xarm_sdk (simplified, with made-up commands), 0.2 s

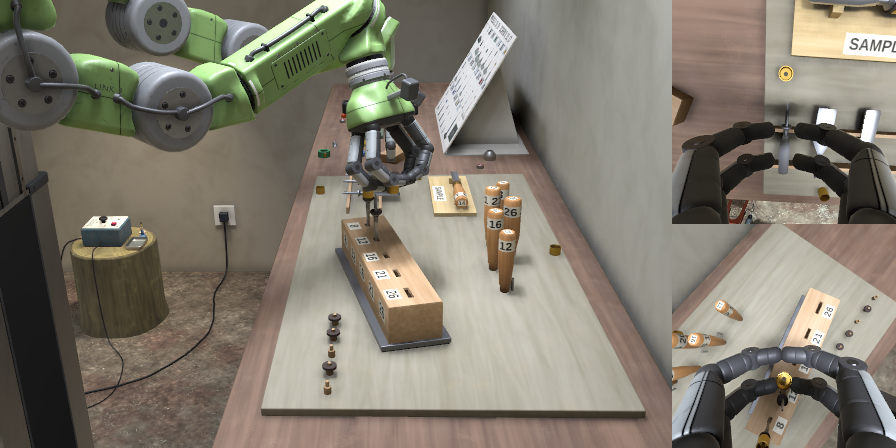R 485 35 168, 26 -31 -91, -76 -64 0, 0, tips 18 -8 130, 18 5 130, -18 14 130, -18 -14 131. L 454 530 54, 3 0 -100, 4 -100 0, 18, tips 18 17 131, 18 -17 131, -18 -17 131, -18 17 130. Base. Camera 472 -993 535, -7 92 -38, 100 6 -3
right.set_servo_cartesian([485.2, 34.6, 168.3, -179.8, -24.0, -50.0])
right.set_gripper_position(0)
right.move_thumb(18.4, -8.3, 130.0)
right.move_index(18.4, 4.7, 130.1)
right.move_middle(-18.4, 13.6, 130.4)
right.move_ring(-18.4, -14.5, 130.8)
left.set_servo_cartesian([453.7, 530.2, 53.9, -179.9, -1.5, 2.5])
left.set_gripper_position(123)
left.move_thumb(18.4, 17.3, 130.8)
left.move_index(18.4, -17.0, 130.6)
left.move_middle(-18.4, -17.3, 130.9)
left.move_ring(-18.4, 17.2, 130.4)
base.move(0.0, 0.0, 0.0)

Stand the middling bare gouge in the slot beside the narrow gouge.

right.set_servo_cartesian([469.9, 56.3, 166.6, -179.8, -24.1, -50.0])
right.move_thumb(18.4, -6.9, 129.3)
right.move_index(18.4, 1.5, 128.7)
right.move_middle(-18.4, 10.2, 129.1)
right.move_ring(-18.4, -10.9, 129.3)
left.set_servo_cartesian([449.7, 527.5, 35.7, -180.0, -1.9, 0.6])
left.move_thumb(18.4, 16.8, 130.4)
left.move_index(18.4, -16.3, 130.3)
left.move_middle(-18.4, -16.6, 130.5)
left.move_ring(-18.4, 16.7, 130.3)
base.move(-0.1, -0.1, 0.0)
